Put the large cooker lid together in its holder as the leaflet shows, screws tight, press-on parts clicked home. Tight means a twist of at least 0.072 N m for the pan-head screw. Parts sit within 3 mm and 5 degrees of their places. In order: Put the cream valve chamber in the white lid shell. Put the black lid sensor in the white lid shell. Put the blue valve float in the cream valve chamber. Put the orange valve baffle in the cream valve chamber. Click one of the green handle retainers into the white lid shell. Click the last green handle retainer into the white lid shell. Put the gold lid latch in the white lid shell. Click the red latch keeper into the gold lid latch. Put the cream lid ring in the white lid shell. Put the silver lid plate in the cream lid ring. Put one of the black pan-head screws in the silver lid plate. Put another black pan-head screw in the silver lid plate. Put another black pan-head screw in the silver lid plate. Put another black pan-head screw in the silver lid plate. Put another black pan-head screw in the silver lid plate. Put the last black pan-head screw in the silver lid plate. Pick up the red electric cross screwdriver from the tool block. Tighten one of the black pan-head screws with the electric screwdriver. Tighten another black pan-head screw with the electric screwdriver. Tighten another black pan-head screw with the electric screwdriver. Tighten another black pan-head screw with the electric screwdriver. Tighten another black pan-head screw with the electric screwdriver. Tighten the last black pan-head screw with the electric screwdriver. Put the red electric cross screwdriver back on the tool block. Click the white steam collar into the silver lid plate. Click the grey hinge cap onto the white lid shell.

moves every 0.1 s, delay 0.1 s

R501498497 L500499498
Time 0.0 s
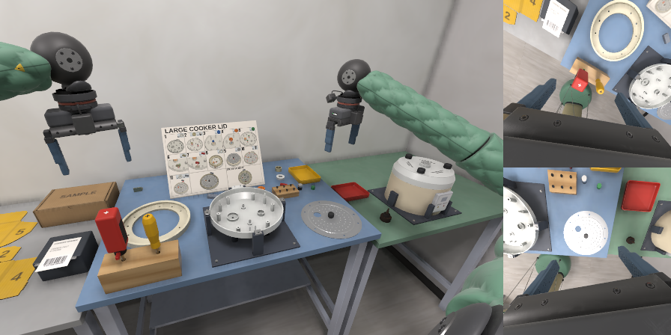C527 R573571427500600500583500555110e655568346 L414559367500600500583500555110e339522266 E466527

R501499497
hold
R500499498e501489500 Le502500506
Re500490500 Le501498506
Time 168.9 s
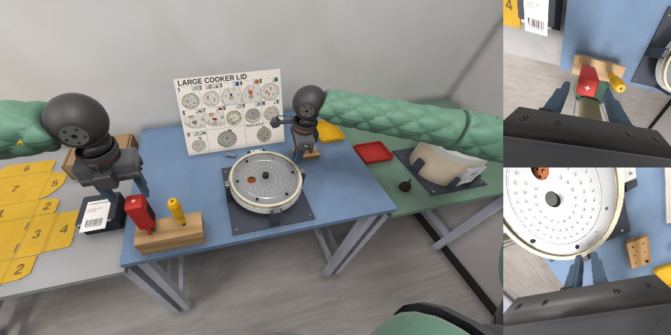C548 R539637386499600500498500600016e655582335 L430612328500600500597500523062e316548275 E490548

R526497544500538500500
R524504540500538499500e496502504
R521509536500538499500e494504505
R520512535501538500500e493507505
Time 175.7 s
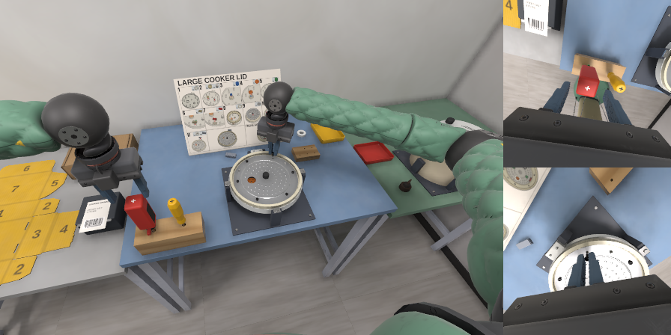C548 R520643397500600500593500464008e636596347 L430612328500600500597500523062e316548275 E490548

R501505499
R501505499
R501504499
R500504499
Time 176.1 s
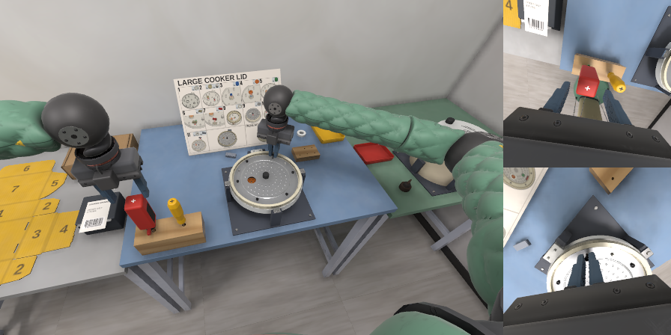C548 R520646397500600500593500464008e636597346 L430612328500600500597500523062e316548275 E490548

R500504499
R501504499
R501504499
R501503499
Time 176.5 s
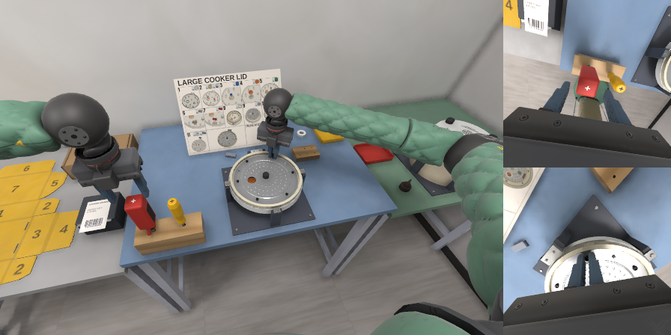C548 R520648397500600500593500464008e636598346 L430612328500600500597500523062e316548275 E490548

hold
R501499499
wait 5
R500499499500500500510
R500499499500500500508
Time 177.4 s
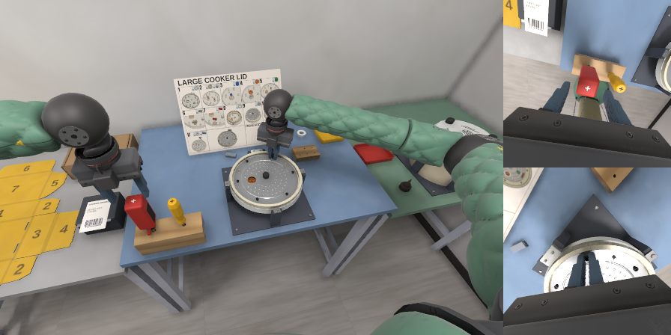C548 R520649397500600500593500464008e636598346 L430612328500600500597500523062e316548275 E490548

hold
hold
R501495499 L501507499
R501487499 L502523498
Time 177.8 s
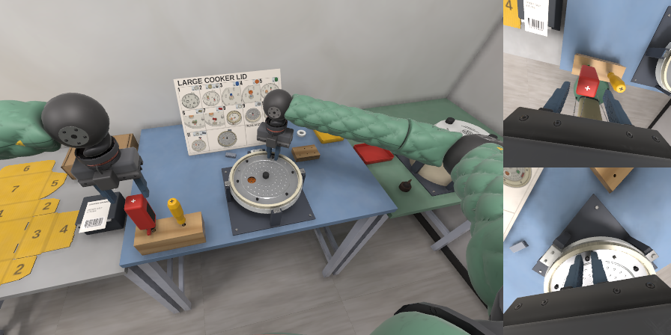C548 R520649397500600500593500464016e636598346 L430612328500600500597500523062e316548275 E490548

R503479502 L502534498
R508473509 L502534498
R518473521500500500540 L501528498
R530478535500500500540 L501522498e503510505
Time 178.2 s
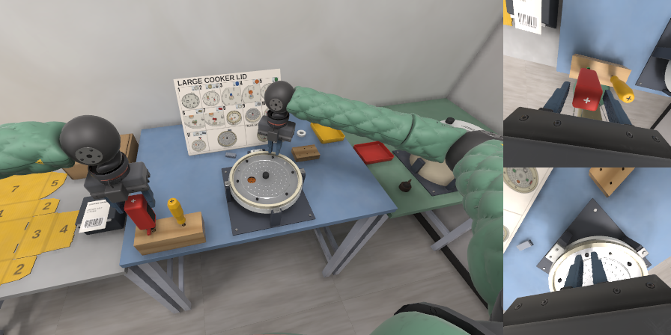C548 R521641398500600500593500464016e636595347 L430624328500600500597500523062e317554276 E490548

R538487545500501500540 L501516499e503506505
R541499549500500500536 L501509499
R539509549 L501504499500500500460
R538516551 L501501499500500500460
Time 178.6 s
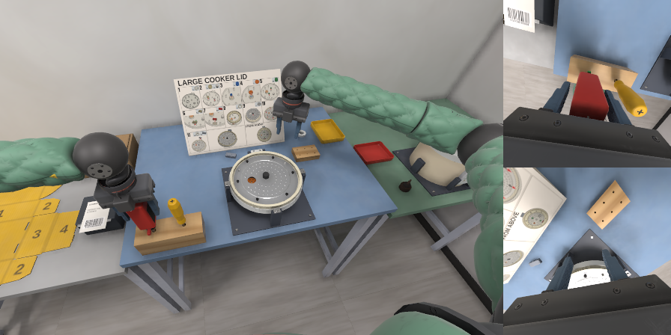C548 R535636416500600499593500464056e640590346 L430632327500600500597500523062e317557276 E490548

R535520551e491501507 L501499499500500500460
R531524549e486503510 L500499499500500500460
R528528549e480507512 L500499499500500500490
R523533546e474511514 L500499499500500500490
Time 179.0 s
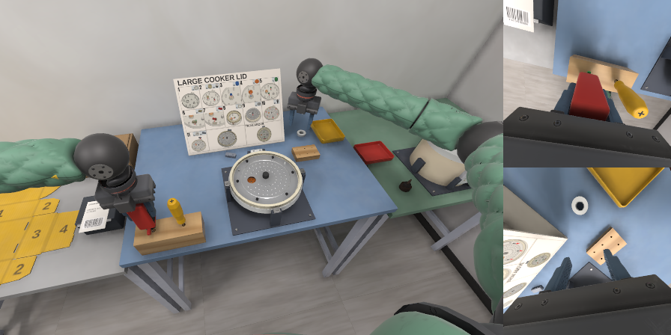C548 R550644438500600499593500464060e639590347 L430632327500600500597500523042e317557277 E490548

R517536540e472512514 L500499498501500500490
R509537527
R503529514
R500518504
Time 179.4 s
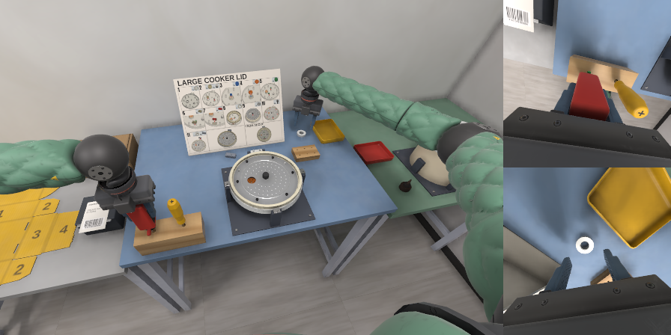C548 R557660454500600499593500464060e631594351 L430633327500600500597500523042e317557276 E490548

R500508500
hold
hold
hold
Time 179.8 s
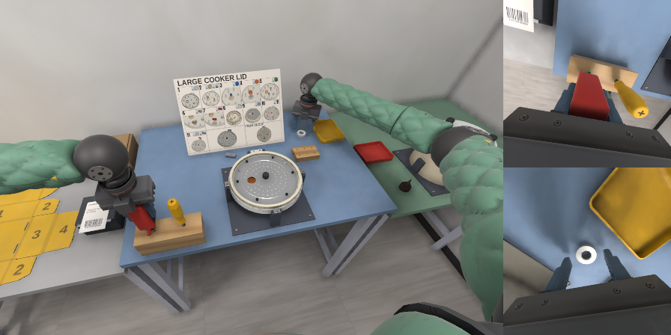C548 R558665456500600500593500464060e629596351 L430633327500600501597500523042e317557276 E490548

hold
hold
L501499500
hold
hold
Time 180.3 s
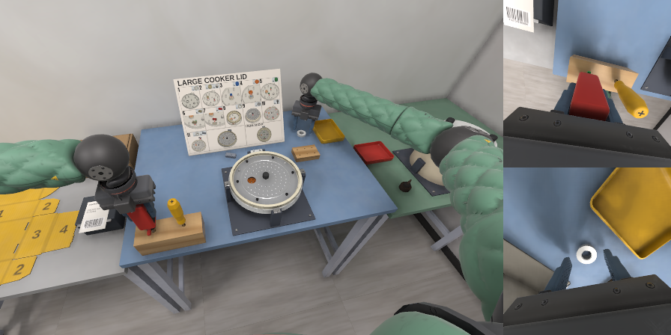C548 R558665456500600500593500464060e629596351 L431633327500600500597500523042e317557276 E490548

L501500499
hold
L501498499
L500487499
L500473499
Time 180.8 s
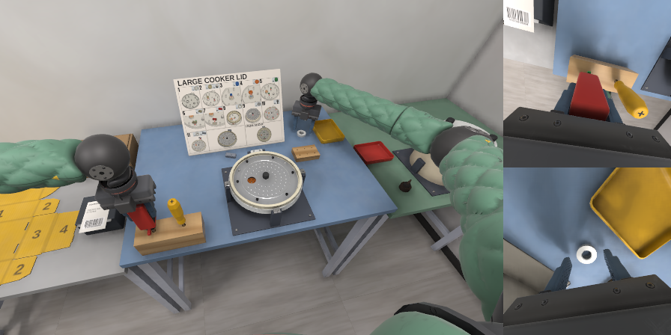C548 R558665456500600500593500464060e629596351 L431633327500600500597500523042e317557277 E490548

L500457499
Re492502504 L501448500500500500500e500477501
R500498499e491502505 L508446508e506475513
Re491502505 L517452518e514477529
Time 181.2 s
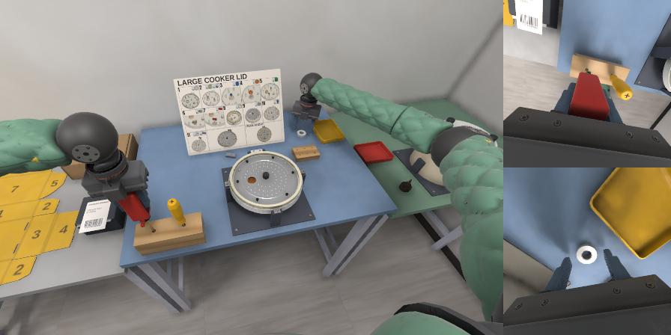C548 R558665455500600500593500464060e629596351 L431618327500600500597500523042e316551275 E490548

L528462532e524481546
L537469542e531484556
L541478546e537490559
L543482546e540491557
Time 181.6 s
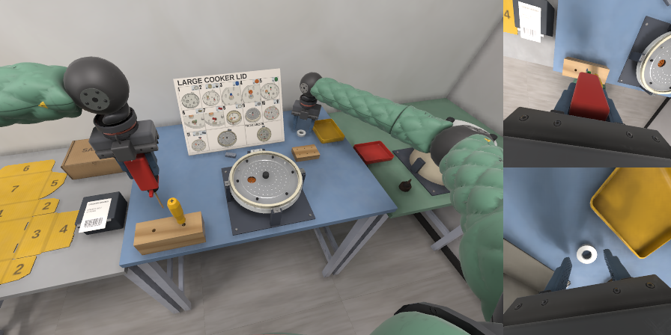C548 R557665456500600500593500464060e629596351 L441601340500600500597500523042e325541291 E490548

L543487545e541494553
L543489545e543497550
L544492545e546498548
L545495544e547500545
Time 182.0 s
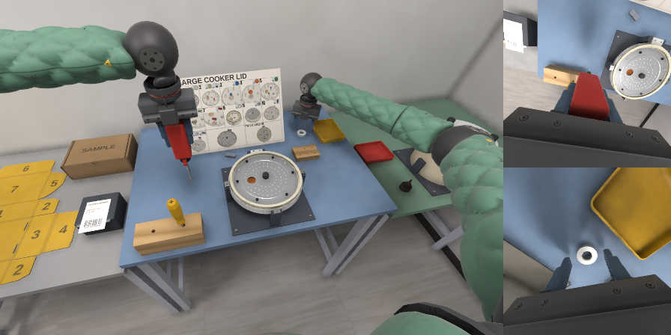C548 R557665455500600500593500464060e629596350 L459596360500600500597500523042e342537313 E490548

L549498542e550503544
L552500538e553505542
L552508534e553507538
L549515532e552512534
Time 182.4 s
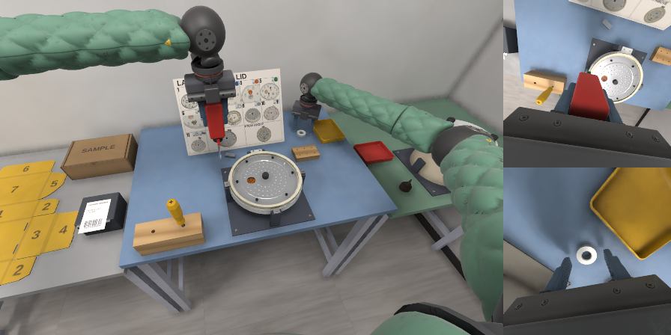C548 R557665455500600500593500464060e629596350 L479595378500600500597500523042e362537331 E490548

L536524526e540517525
L522528518
L508524509
L500514502
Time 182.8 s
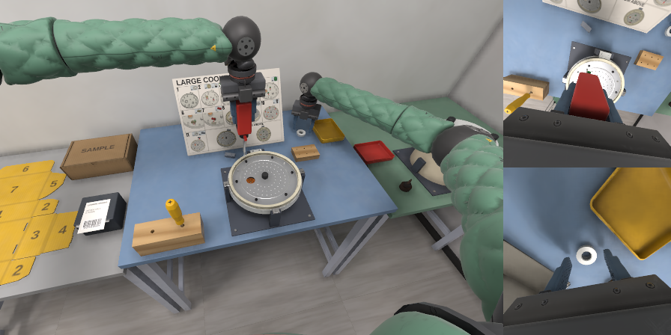C548 R557665455500600500593500464060e628596350 L495604389500600500597500523042e378541341 E490548

L497505499
hold
hold
hold
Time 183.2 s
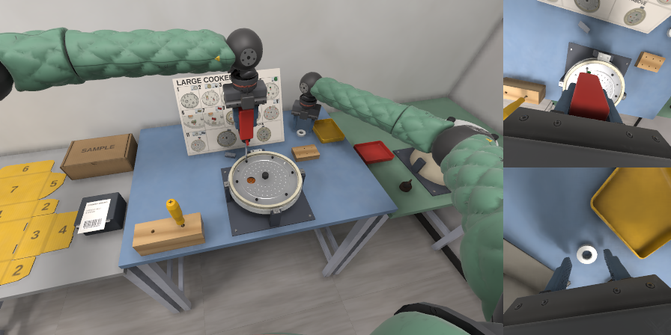C548 R557665455500600500593500464060e629596350 L496609390500600500597500523042e379543342 E490548

hold
hold
hold
L499497498
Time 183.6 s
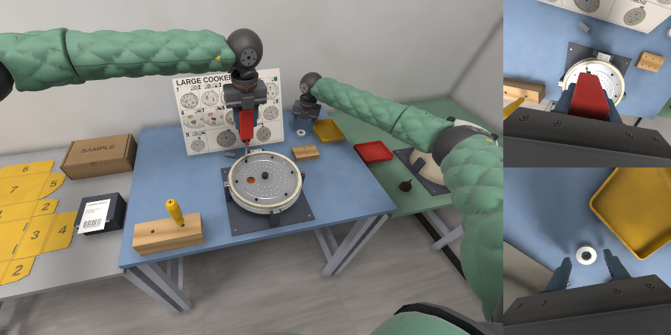C548 R557665455500600500593500464060e629596350 L496609390500600500597500523042e379543342 E490548

hold
hold
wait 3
L498497498
hold
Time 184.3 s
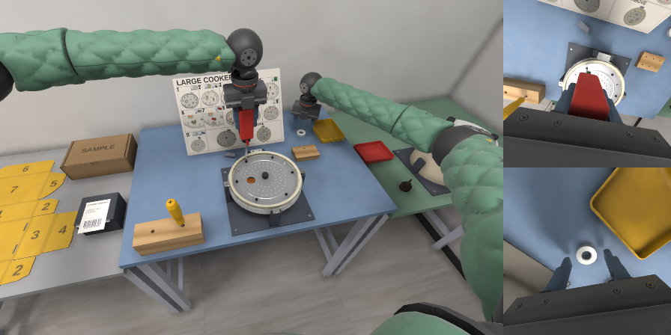C548 R557665455500600500593500464060e629596350 L496609390500600500597500523042e379543342 E490548

hold
hold
L499499498
L499502499
L499504499
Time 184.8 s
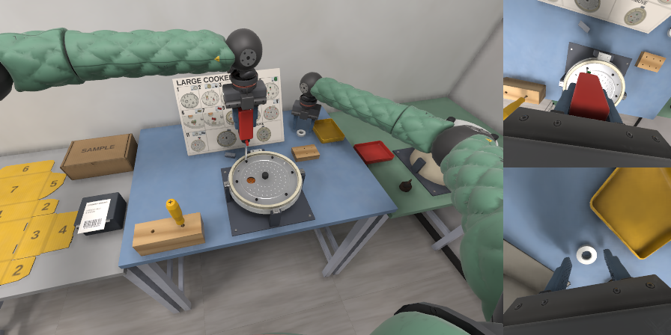C548 R557665455500600500593500464060e629596350 L496609390500600500597500523042e379543342 E490548

L499504499
L498505499
hold
L499505499
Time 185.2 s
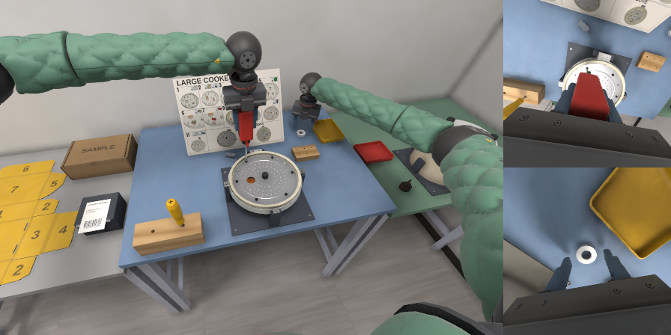C548 R557665455500600500593500464060e629596351 L496610390501600500597499522042e378544342 E490548

hold
hold
hold
hold
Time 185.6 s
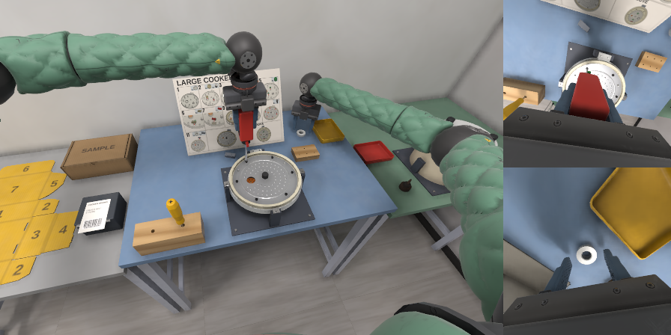C548 R557665455500600500593500464060e628596351 L496610390500600500597500522042e379545342 E490548

hold
hold
hold
hold
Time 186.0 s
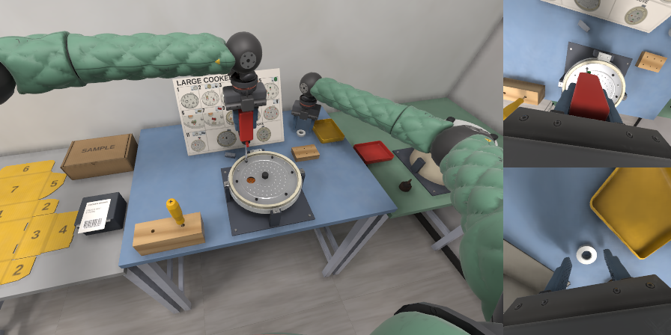C548 R557665455500600500593500464060e628596351 L496610390500600500597500522042e379545342 E490548

hold
L498504499
hold
hold
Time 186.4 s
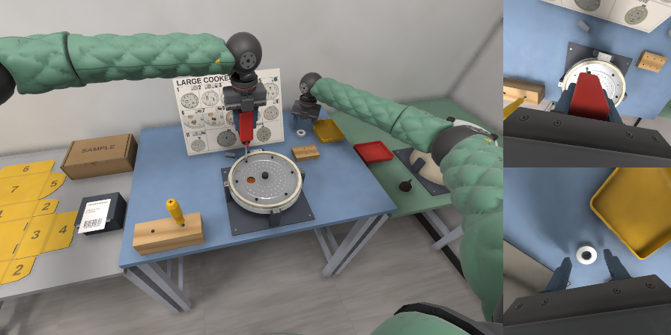C548 R557665455500600500593500464060e628596351 L496610390501600500597499522042e379545342 E490548

hold
L499504499
hold
hold
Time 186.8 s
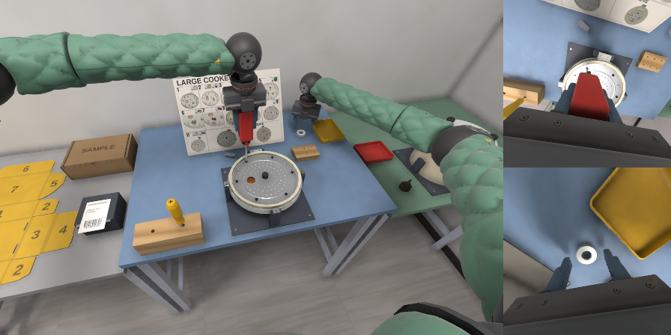C548 R557665455500600500593500464060e628596351 L496611390500600500597500522042e379545342 E490548

hold
hold
L498504499
hold
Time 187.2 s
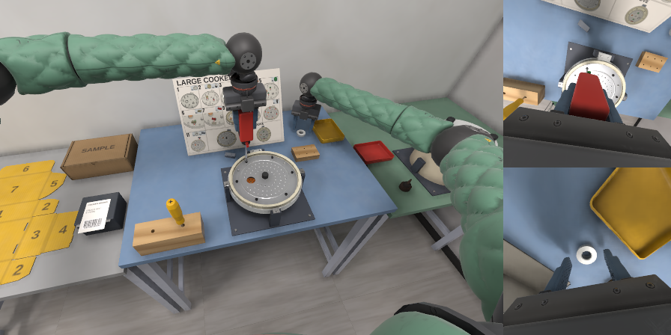C548 R557665455500600500593500464060e628596351 L496611390500600500597500522042e379545342 E490548

hold
L499504498
hold
L499504499
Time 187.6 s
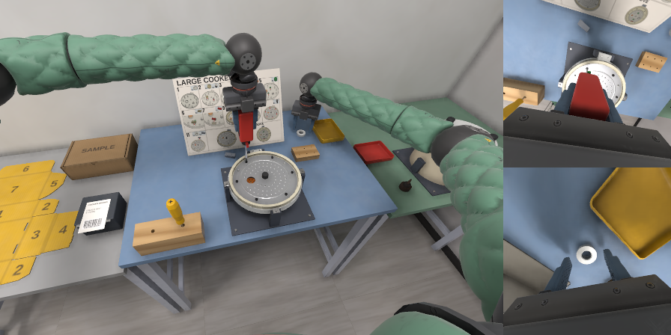C548 R557665455500600500593500464060e628596351 L496611390500600500597500523042e379545342 E490548

hold
hold
hold
L498504499
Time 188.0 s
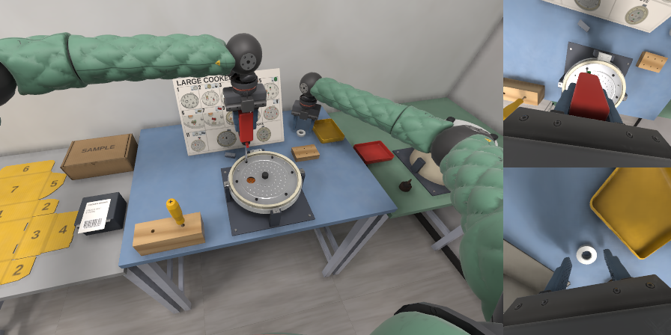C548 R557665455500600500593500464060e628596351 L496611390500600500597500522042e379545342 E490548

hold
hold
hold
hold
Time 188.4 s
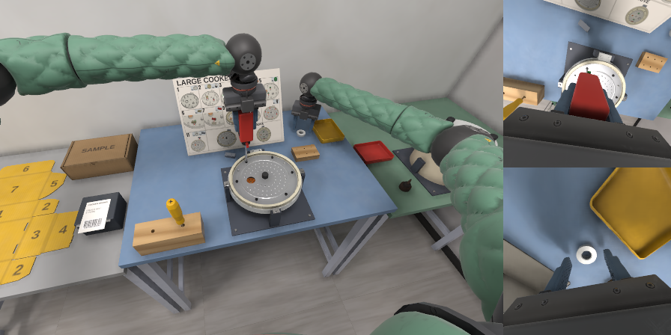C548 R557665455500600500593500464060e628596351 L496611390501600500597499523042e379545342 E490548

hold
L499505498
L499504498
hold
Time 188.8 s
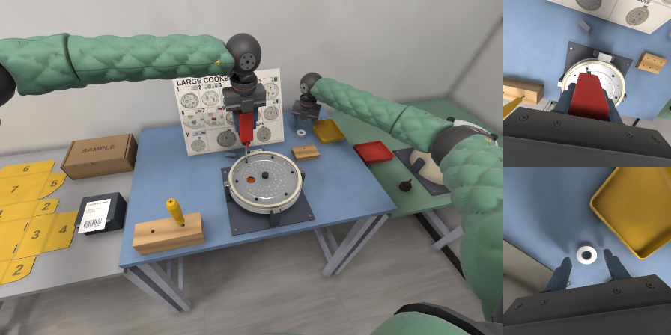C548 R557665455500600500593500464060e628596351 L496611390501600500597499525042e379545342 E490548

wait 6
L499505499
hold
hold
L499498499
L498491496
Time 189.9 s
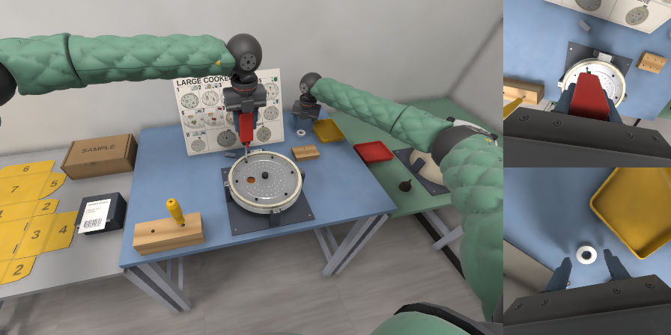C548 R557665455500600500593500464060e628596351 L496611390500600500597500524042e379545343 E490548

L495479486
L490469472
L485468455
L483488447
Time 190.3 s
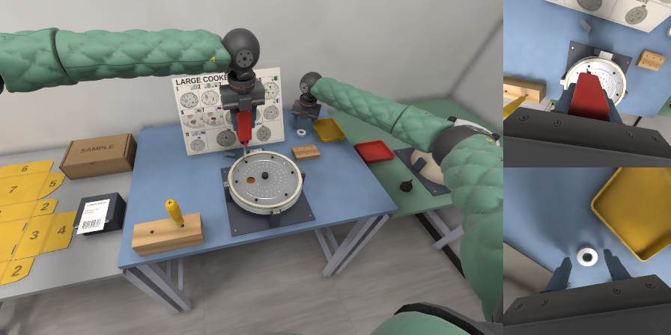C549 R557665454500600500593500464060e629595349 L494605384501600501597499523042e375541338 E490548

L486506458
L490515473e490512495
L495515487e497510499
L499507496e501505501
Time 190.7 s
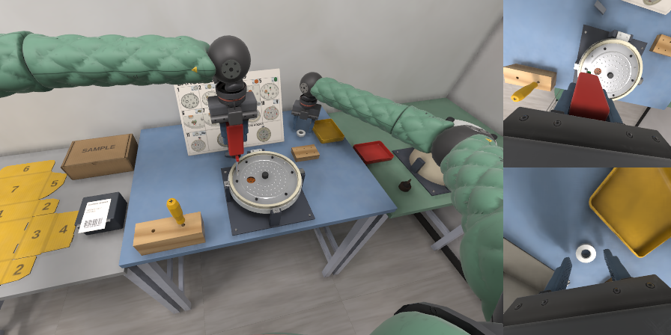C548 R557665455500600500593500464060e629596351 L489606369500600501597500522042e367543336 E490548

L500501498
hold
hold
hold
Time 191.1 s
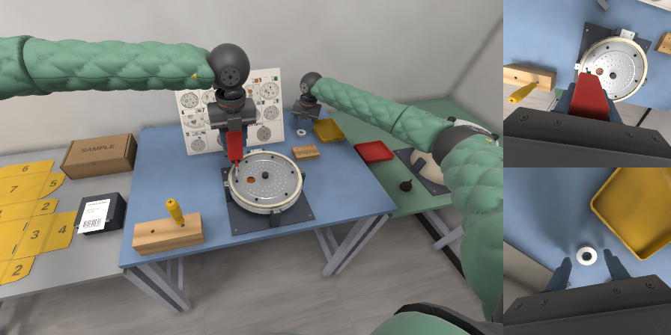C548 R557665455500600500593500464060e629595350 L489608367500600500597500523042e367542335 E490548

hold
hold
hold
hold
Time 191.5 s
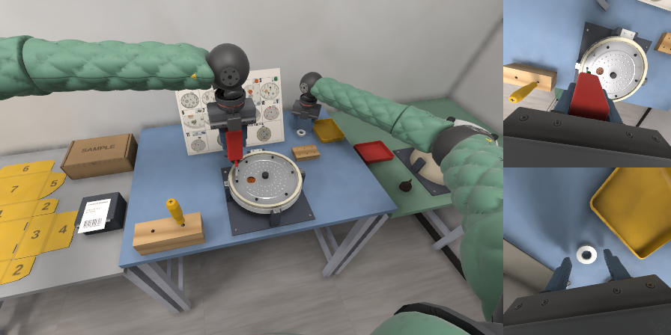C548 R557665455500600500593500464060e629596350 L489608368500600500597500523042e367543335 E490548

hold
L499498498
L499501498
L500504497
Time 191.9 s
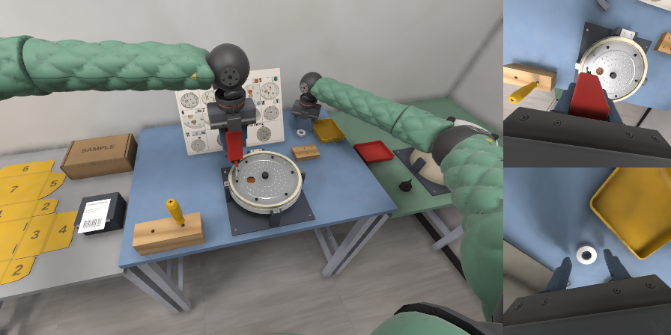C548 R557665455500600500593500464060e629596350 L489608368500600500597500523042e367543335 E490548

L500505498
L500505499
L499505499
hold
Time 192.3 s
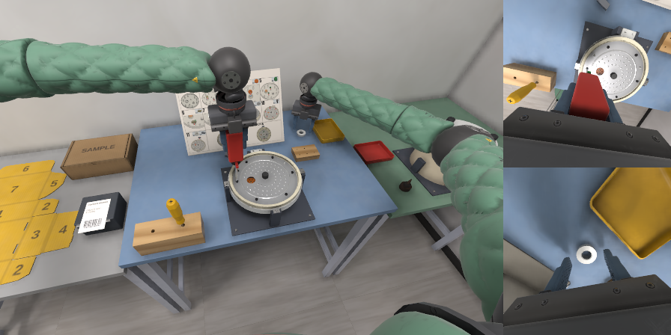C548 R557665455500600500593500464060e629596351 L489610368500600500597500523042e367544336 E490548

hold
hold
hold
hold
